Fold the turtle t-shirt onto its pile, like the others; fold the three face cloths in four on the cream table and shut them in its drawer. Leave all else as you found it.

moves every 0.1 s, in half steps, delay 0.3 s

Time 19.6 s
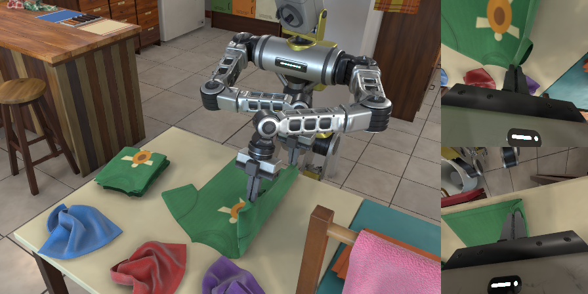C534 R561691508499600500584501446003e495641535 L520673445486597478584500446003e599620468

R479498515 L454496529
R479498513 L454496529
R479498513 L454496529
R479498513 L456496529
R479498513e479508515 L456494529
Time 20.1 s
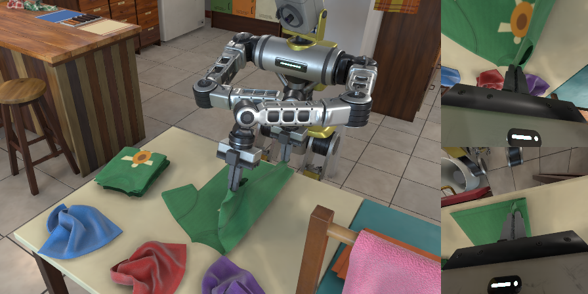C534 R556690512499600500584501446003e489640538 L507672453486597478584500446003e586620472

R479498515 L454494529
R481498513 L458496527
R489498507 L475498516
hold
hold
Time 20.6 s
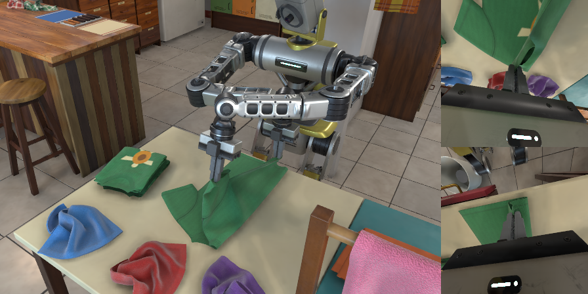C534 R550689516499600500584501446003e483641542 L495671461486597479584500446003e574619479

hold
hold
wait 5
R502474498498500496500 L508474495498500502500
R506448498496500494500 L517448489494500504500
R508440499496500494500 L519438489494500504500
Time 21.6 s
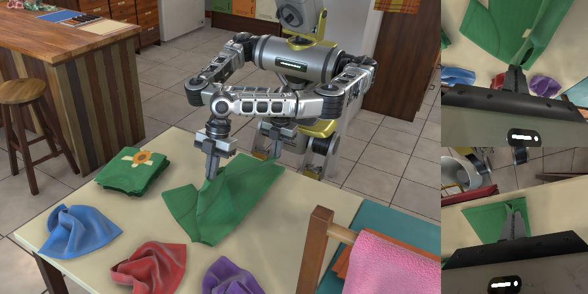C534 R549689516499600500584501446003e483641542 L494671462486597478584500446003e573619480

R508442497496500494500 L519440489494500504500
R506442496496500494500e494454496 L519440487494500504500
R508440499496500494500e492448497 L519440489494500504500
R508440499497500492500e494458500 L521440489494500504500
R506442496497500492500e498466500 L521440489494500504500
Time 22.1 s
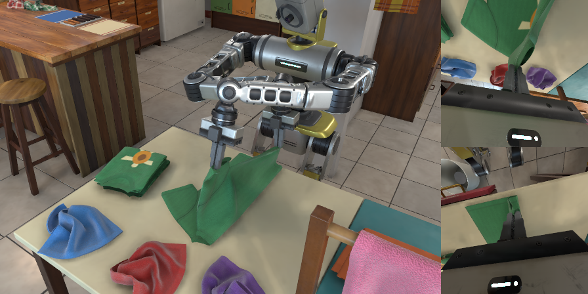C534 R551676515505600497584494446003e482633541 L498657459483595473584500446003e580611477

R506440496496500494500e500474498 L519442489494500504500
R508440497496500494500 L519440487494500506500
R508442497496498494500e500468500 L519440489494500506500
R508442497494500494500e498444506 L521440487494498504500
R517446491495500492500e500452504 L527446484494500504500
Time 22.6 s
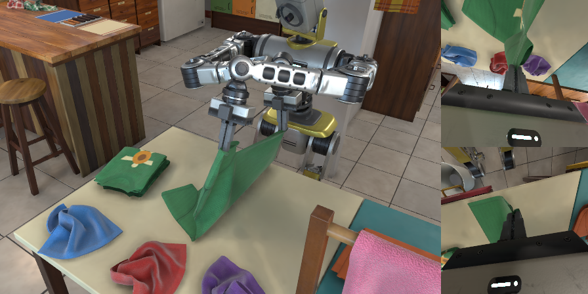C534 R553659515511599493583487446003e481623540 L504640456479592468584500446003e587603476

R527450484495500490500 L536450478494500504500
R533454480493500487500 L540450477494500504500
R531454480493500487500 L538452477494500504500
R529454482493500487500 L536450476494500504500
R531454482493500489500 L538450477494500504500
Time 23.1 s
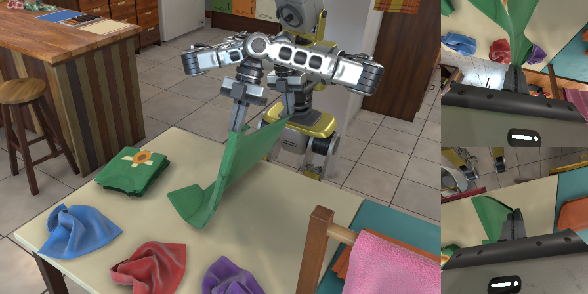C534 R558643512519597488582477447003e483613540 L512624451476589462584500446003e595597474

R531452480493500489500 L540450477494500504500
R531452480493500487500 L540452477494500504500
R531454482493500487500 L538452477494500504500
R529454482493500489500 L536452476494500504500
R531458480493500491500 L538456477
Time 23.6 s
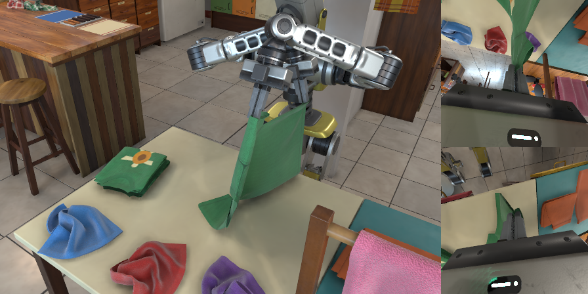C534 R567630506530594481579465449003e489608538 L523611445472586457584500446003e604592474

R534464478494500494500 L540464477496498502500
R536468478498500496500 L538466477496498502500
R534468478498500496500 L538466477496500504500
R534466478496500496500 L538466477496500504500
R534466478496500496500 L538466477496500502500
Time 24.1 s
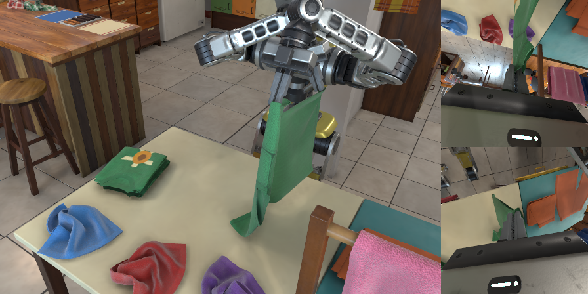C534 R575619501537590476575456451003e496602536 L533599438470583453584500446003e611589475

R533466480496500496500 L538466477496500502500
R533466480496500496500 L538466475496500502500
R536468478498500496500e538472503 L538466477496500502500
R533470480498500496500e533466508 L536470478496500502500
R519480487e518476507 L523482486
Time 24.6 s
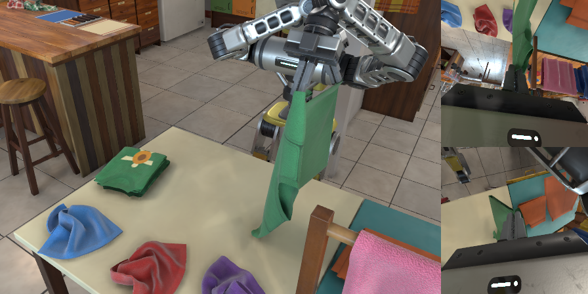C534 R585609495540588474574452453003e507596534 L544589432468580450584500446003e617587475

L506494496
hold
hold
hold
hold
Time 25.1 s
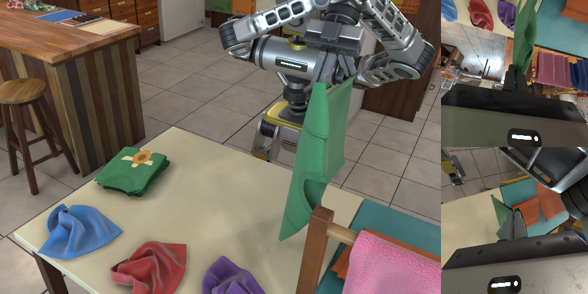C534 R590604491542587473573450453003e511591536 L550584428467579448584500446003e620586476

hold
hold
hold
hold
hold
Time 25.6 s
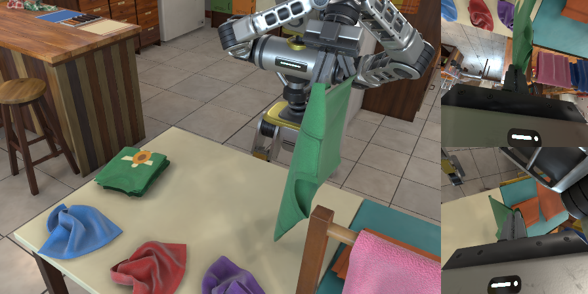C534 R590604491542587473573450453003e511592536 L550584428467579448584500446003e620586476

hold
hold
hold
hold
L500500500500500502500
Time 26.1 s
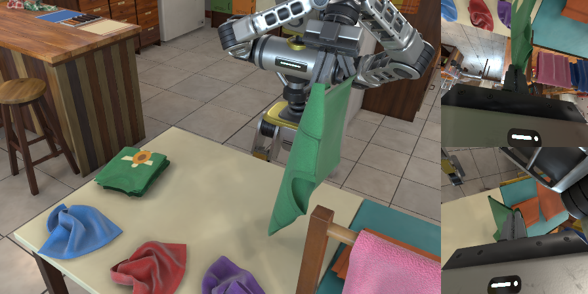C534 R590604491542587473573450453003e511592535 L550584428467579448584500446003e620586476

hold
hold
hold
hold
hold
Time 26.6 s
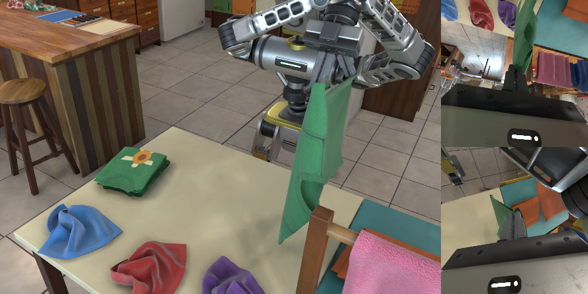C534 R590604491542587473573450453003e511592536 L550584428467579448584500446003e620587476

hold
hold
hold
hold
hold
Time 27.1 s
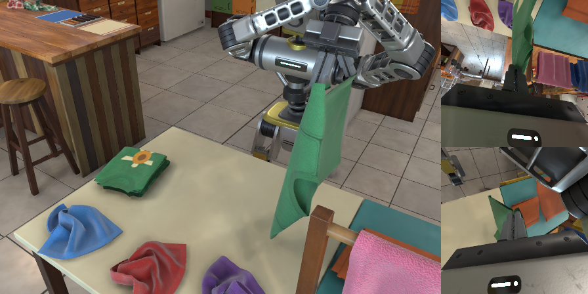C534 R590604491542587473573450453003e511592536 L550584428467579448584500446003e620587476

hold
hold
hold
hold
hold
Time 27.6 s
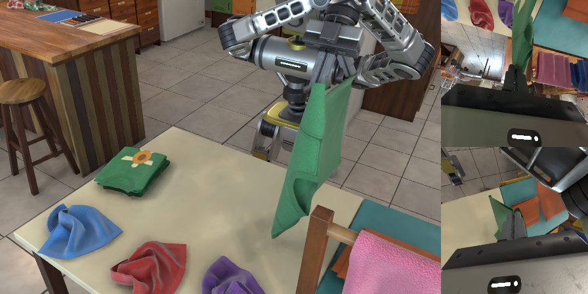C534 R590604491542587473573450453003e511592536 L550584428467579448584500446003e620587476

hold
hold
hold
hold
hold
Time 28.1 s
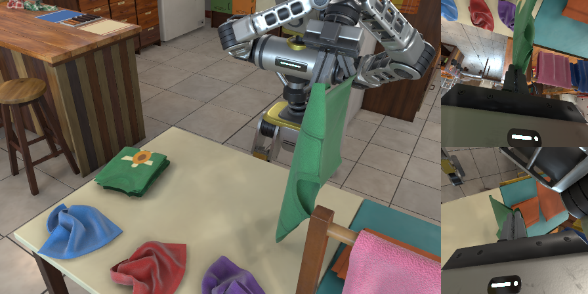C534 R590604491542587473573450453003e511592536 L550584428467579448584500446003e620587476

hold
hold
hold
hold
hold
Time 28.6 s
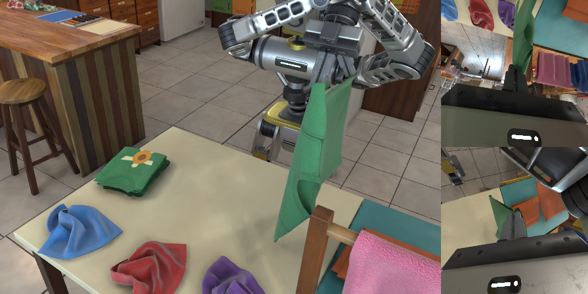C534 R590604491542587473573450453003e511592536 L550584428467579448584500446003e620587476

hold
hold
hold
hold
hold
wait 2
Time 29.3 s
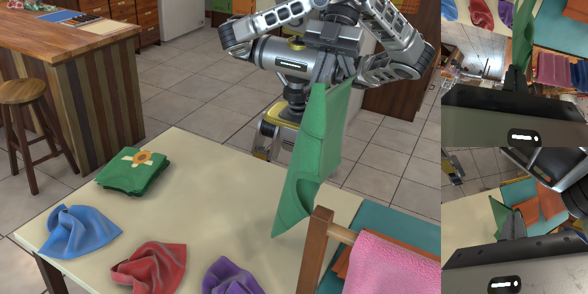C534 R590604491542587473573450453003e511592536 L550584428467579448584500446003e620587476

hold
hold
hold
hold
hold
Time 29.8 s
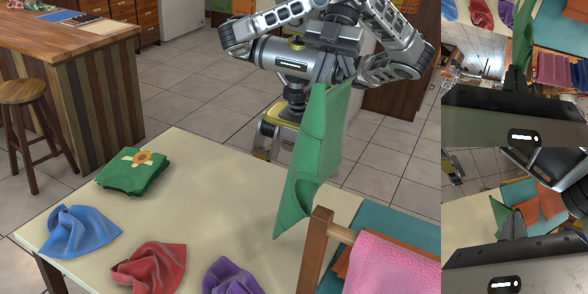C534 R590604491542587473573450453003e511592536 L550584428467579448584500446003e620587476

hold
R485508511500500502500 L483514509500500498500
R470514522 L467528520502500498500
R462516525502500502500 L458534525504500498500
R462518527504500504500 L460534525504500498500
R462526527504500506500 L460534525
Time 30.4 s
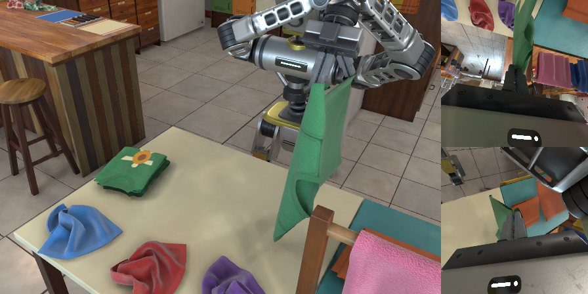C534 R588605493541587473573451453003e507592536 L547586429467579449584500446003e619587475

R458532527504500504500 L456534527502500498500
R456536527504500504500 L454536529
R456536529504500506500 L454536529
R456536529504500506500 L458534527502500500500
R456536527504498504500 L458534527
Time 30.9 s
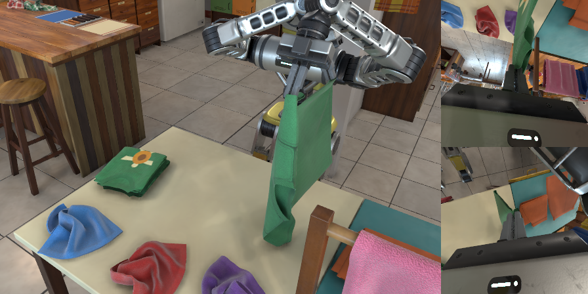C534 R577612500538589475575454452003e495597538 L536596437469581451584500446003e612589474

R456536527504498504500 L454534527502500498500
R456534527504500506500 L454536527502502498500
R456534529504500506500 L456536527
R456536529506500506500 L458534529502500500500
R456536527 L456534529504500498500
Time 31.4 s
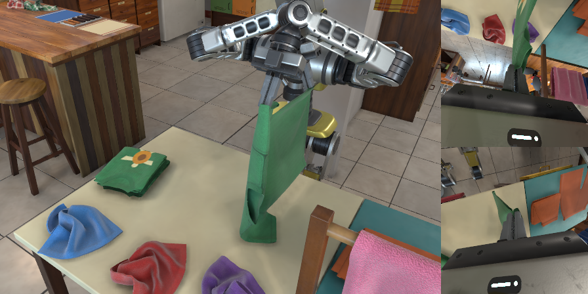C534 R565622508534591478577459451003e483603542 L523606444470582452584500446003e604592474

R456536527504500504500 L456536527
R460540525504500506500 L458538525
R464542522505500508500 L462540523502500500500
R467544520505500508500 L462540523
R464544522504500506500 L462540523502500498500
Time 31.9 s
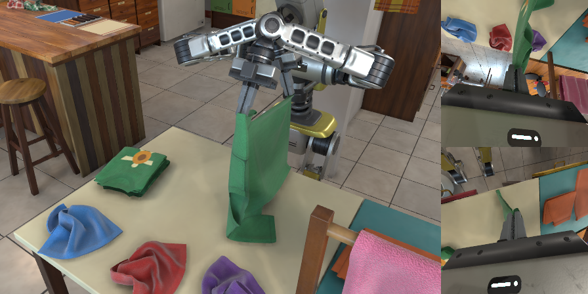C534 R552633516529594481579465449003e473610549 L511616452470584454584500446003e594594476

R464544524504500506500 L462540523
R464546522506500506500 L462540523
R467546520506500506500 L462540523502500500500
R466544522504500506500 L462540523
R464544522504500506500 L462540525502500498500
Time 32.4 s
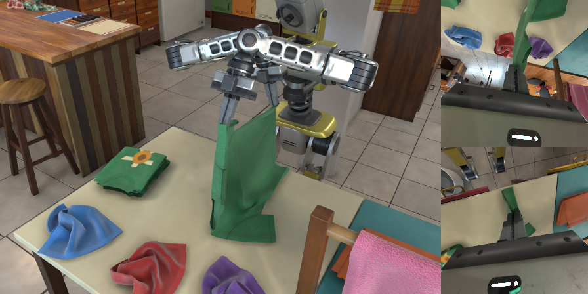C534 R543645522523596485581472448003e466617555 L500627459471585455584500446003e585598478

R464544522506500506500 L462540525
R464544522505500508500 L462540523502500500500
R467540520504500506500 L464538522
R481526513502500504500 L479522513502502500500
L494508506
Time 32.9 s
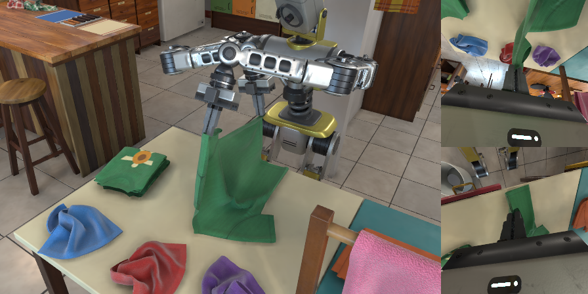C534 R533658528517598489582479447003e460624563 L490639466472586457584500446003e575603482

L502500500500500500500
hold
hold
hold
hold
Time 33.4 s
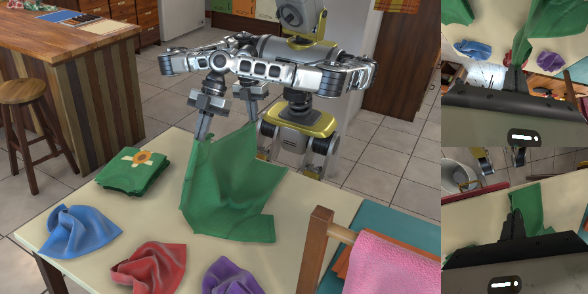C534 R530662530515598490583482447003e458626566 L486643468473586458584500446003e572605484

hold
hold
hold
hold
hold
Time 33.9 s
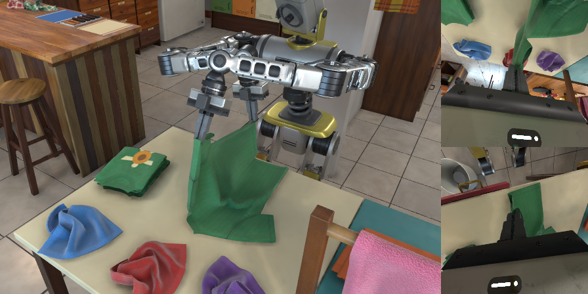C534 R530662530515598490583482447003e458626566 L486643468473586458584500446003e572605484

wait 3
R485514509502500502500 L490514505
R473530516504500504500 L479528513
R469536520504500504500 L473534516
R469534520504500506500 L475534514
R469534520504500506500 L477534514
R469534520504500506500 L475534514
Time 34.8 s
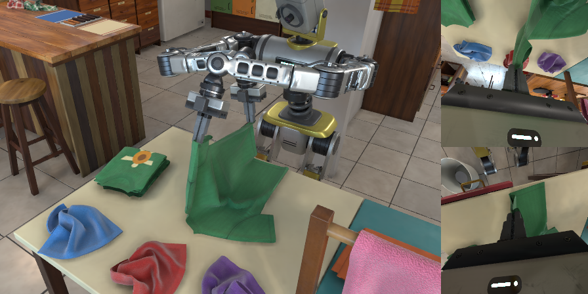C534 R526666533513599492583485447003e456629571 L483647470473586458584500446003e569607486

R469534520504500506500 L475534516
R471534518504500506500 L477534514
R471534518504500504500 L477532514
R469534520506500504500 L475534516500500498500
R469534520504500506500 L475534516
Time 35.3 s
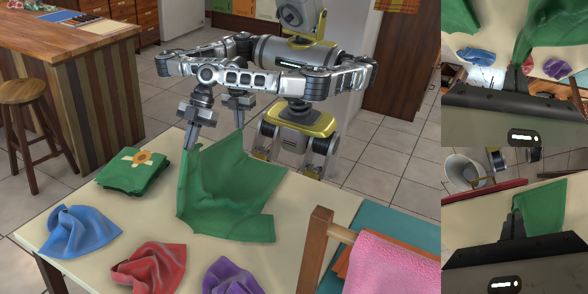C534 R517676538507600495584491446003e453633580 L476656474473586458584500446003e562612490

R469536520504500506500 L475534514
R469534520504500506500 L477532512
R471534518504500506500 L479534513
R483536511 L489538507502500498500
R496536502 L506540496506500496500
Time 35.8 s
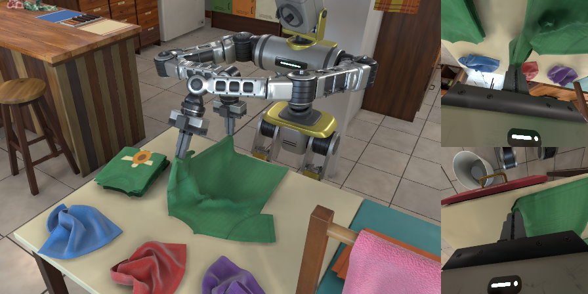C534 R509686544502600499584497446003e451636590 L470666478474587458584499446003e556618498

R504526496 L521536487506500496500
R510514495 L531530482506500498500
R513508493 L535526480506500498500
R511508493 L536524478506500496500
R511510493 L536526478504500496500
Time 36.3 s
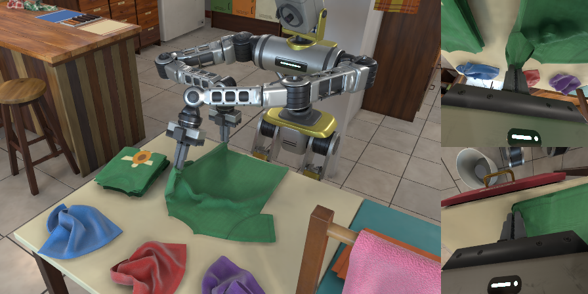C534 R506694545500600500584500446003e452640592 L471676478476589461584499446003e557623496

R510510495 L535526480504500496500
R510508495 L533528480506500496500
R508506495 L529530484506500494500
R508506495 L527530484506500494500
R508508495 L527530484506500496500
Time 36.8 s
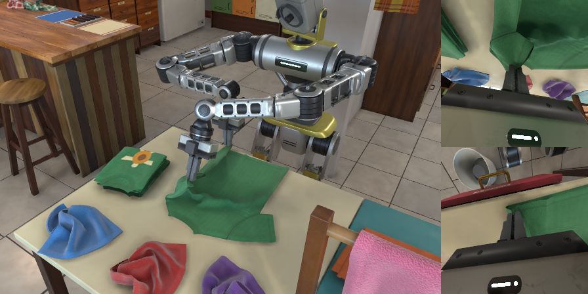C534 R509697543500600500584500446003e453642588 L480683472478591465584500446003e565625487

R508508495e503498486 L527530484506500496500
R508506495 L527532486506500496500
R506506494 L525532486504500496500
R506508496 L525528486504500496500
R506504498 L515516491
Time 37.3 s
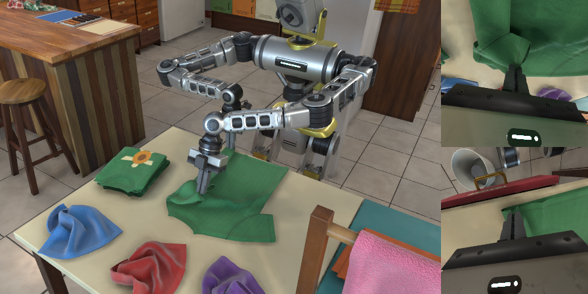C534 R512699542500600500584500446003e454642585 L488692467482594471584500446003e570630483

hold
L500500500
hold
hold
R502504498 L506506496
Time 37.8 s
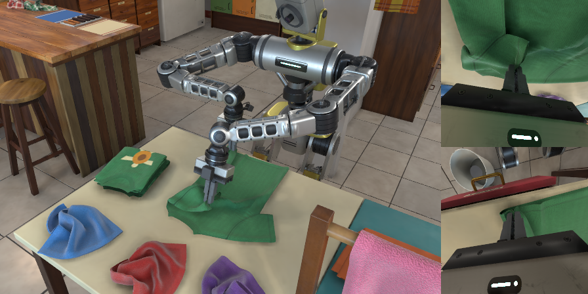C534 R513700541500600500584500446003e454643583 L492697465484595474584499446003e572631481

R504508496 L513514493
R504510496 L515518493502500500500
R504510496 L513516493
L506510496
hold
hold
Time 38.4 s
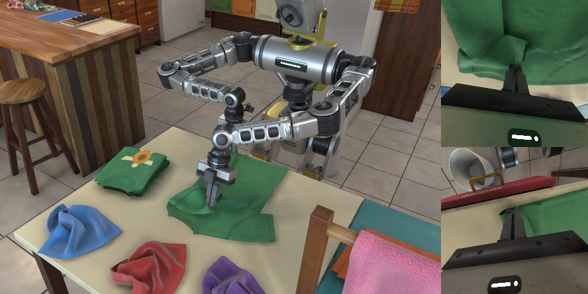C534 R514701540500600500584500446003e455645582 L495699464484595474584500446003e574633480

hold
R504500498500500500511 L504500498500500500511
R506500494500500500521 L508500495500500500521
R508502495 L509500493
R508500495500500500510 L506500494500500500511
R508500495 L506500496
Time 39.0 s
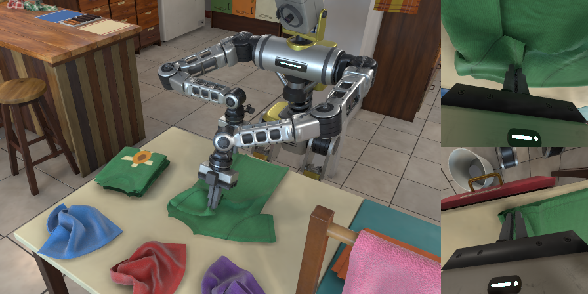C534 R514702540500600500584500446024e455645581 L496700463484595474584500446021e575633479

R506500494 L508500497
R504500498
L502500498
hold
hold
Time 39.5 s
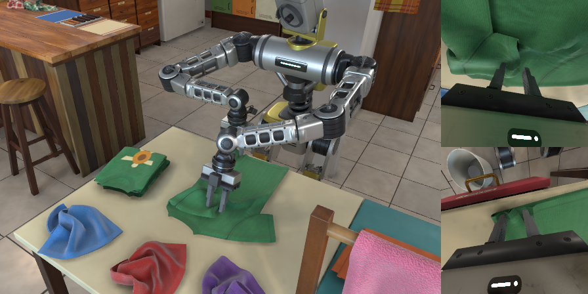C534 R516702538500600500584500446034e456646579 L498700462484595474584500446035e577633478

R500476498 L502476498
R500450496 L504452496
R500442496 L506442496500500502500
R497446492500500502540 L510448495500500502510
R480456467496500504540 L525458486500500500500
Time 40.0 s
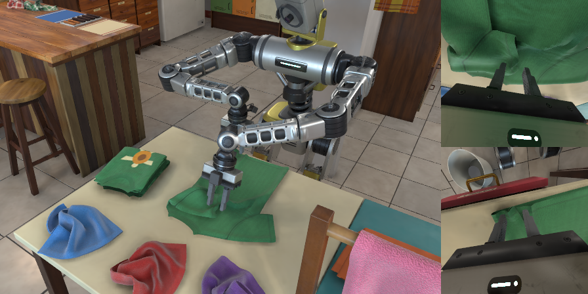C534 R517696538500600500584500446034e456643578 L498695461484595474584500446035e578630477

R464466437492500505531 L542472479502500498500
R457470427489502507500 L548478475
R457472425487500507500 L548478475502500498500
R459472425487500507500 L548478475502500498500
R459470425487500507500 L548478475502500498500
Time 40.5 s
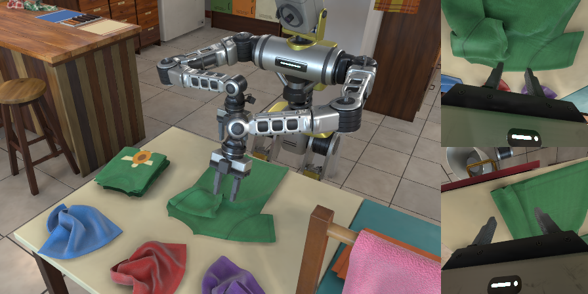C534 R510685527496600495584500446080e456636574 L507685457483595475584501446045e587624472

R459470425489500509500 L548478475504500498500
R457472425487500509500 L548478475
R457472427487500507500 L548480475502500496500
R459474425487500507500 L546482477
R462492419487500507500 L540490479
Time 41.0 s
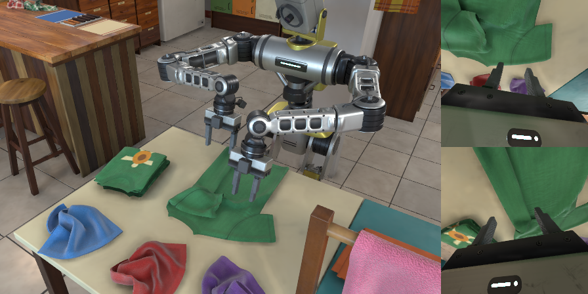C534 R498677506489598484584500446080e457631569 L520678450484596477584501446045e600621468

R466512411487500509500 L533500482
R466524409487500509500 L529506484
R466526409485500507500 L529506484
R466524409485500507500 L529506484
R466522409487500509500 L529506484
